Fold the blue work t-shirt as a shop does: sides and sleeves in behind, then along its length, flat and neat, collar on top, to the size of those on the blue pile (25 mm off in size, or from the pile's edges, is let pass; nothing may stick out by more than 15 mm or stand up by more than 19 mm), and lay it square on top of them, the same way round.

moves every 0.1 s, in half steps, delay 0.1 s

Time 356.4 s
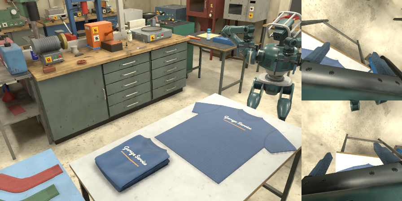C529 R680662706501600501586500449110e660625775 L727671642500600501586500449110e800628655

hold
B500499500
B500497500
B500493500
B500490500
B500487500
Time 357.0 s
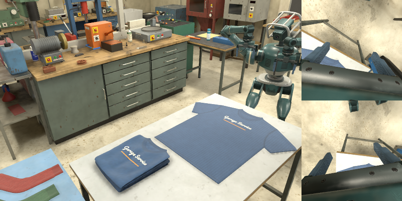C529 R679662707500600501586500449110e658625777 L726671643500600501586501449110e798628657

B500483500
B500480500
B500477500
B500475500
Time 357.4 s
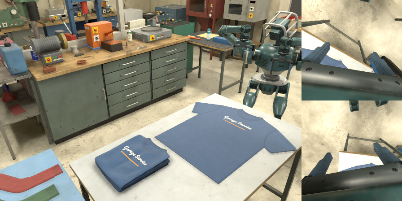C529 R672662711500600501586500449110e651625781 L719671647500600501586500449110e791628661

B500473500
B500471500
B500468500
B500466500
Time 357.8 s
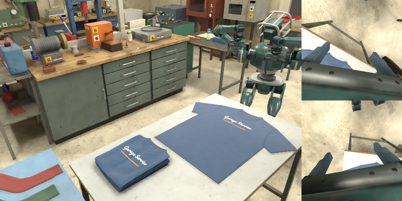C529 R661662717500600501586500449110e640625787 L708671653500600501586500449110e780628667

B500465500
B500464500
B500463500
B500461500
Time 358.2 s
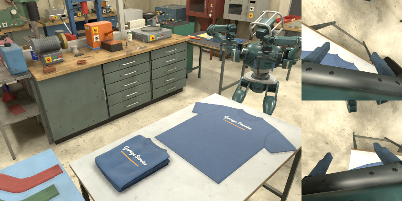C529 R648662725500600501586500449110e626625795 L695671661500600501586501449110e766628675

B500461500
B500461500
B500461500
B500461500
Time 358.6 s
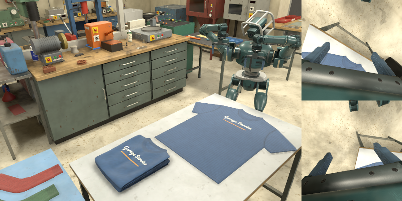C529 R633662733500600501586500449110e611625804 L680671670500600501586501449110e751628684

B500462499
B500463499
B500464500
B500466500
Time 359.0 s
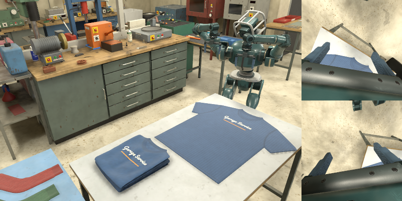C529 R619662742501600501586500449110e597625813 L666671678500600501586500449110e737628692

B500468500
B500470500
B500472500
B500474500
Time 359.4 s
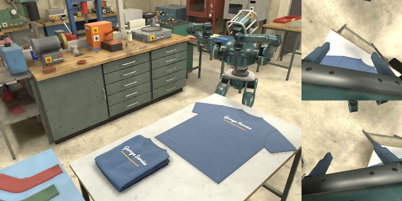C529 R607662749500600501586500449110e586625819 L654671685500600501586500449110e726628699

B500477500
B500480500
B500483500
B500486500
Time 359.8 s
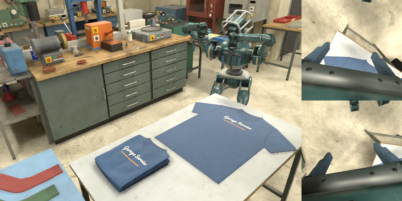C529 R598663754501600501586500449110e578625824 L645671690500600501586500449110e718628704

B500489500
B500492500
hold
B500499500
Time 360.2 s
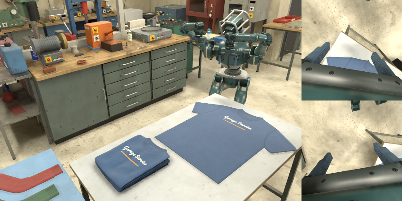C529 R595663756501600501586500449110e575625826 L641671692500600501586500449110e715628706

B500499501
B501497502
B501495503
B502494504
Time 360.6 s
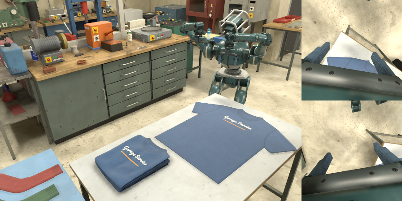C529 R594662756500600501586500450110e574625826 L641671692500600501586500449110e714628706

B503493505
B503491506
B503489507
B504488509
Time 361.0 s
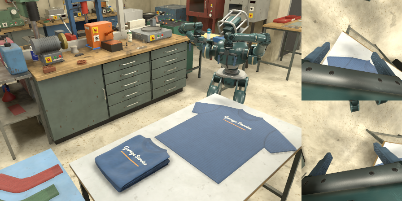C529 R591662755500600501587500451110e569625824 L640671692500600501587500451110e712628707

B504487510
B505485510
B505484511
B506483513
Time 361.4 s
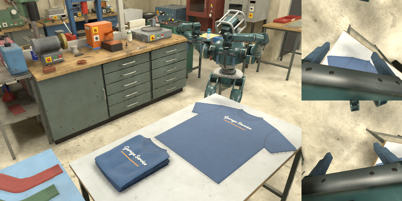C529 R587662754500600501589500454110e562625822 L637671692500600501588500453110e709628709

B506481514
B507479514
B508478515
B508478516
